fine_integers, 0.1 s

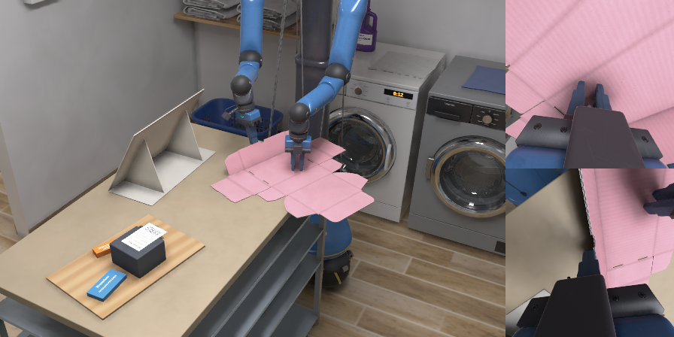R 493 -36 76, 4 24 -97, 43 87 23, 0. L 516 152 15, 0 0 -100, 32 -95 0, 20. Base. Camera 2318 763 1169, -78 -34 -52, -40 92 -1
49265,-3625,7577,-6990,-30234,-3777,0,51601,15160,1482,-30985,-5054,-82,1973,0,0,0

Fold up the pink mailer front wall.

51481,-1334,7623,-6936,-30052,-5128,0,51514,15074,361,-31021,-5010,46,1974,-2,3,1
